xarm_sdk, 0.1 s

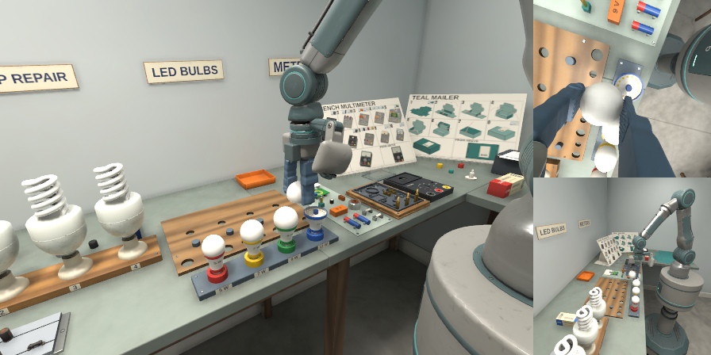R 392 173 114, -4 0 -100, -100 0 4, 57. Base. Camera -42 502 385, 82 -43 -37, -48 -87 -6
arm.set_servo_cartesian([391.8, 173.5, 114.3, 177.7, 0.2, -89.7])
arm.set_gripper_position(539)
base.move(0.0, 0.0, 0.0)

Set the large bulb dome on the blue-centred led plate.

arm.set_servo_cartesian([361.5, 155.1, 120.5, 177.2, -0.1, -89.7])
arm.set_gripper_position(514)
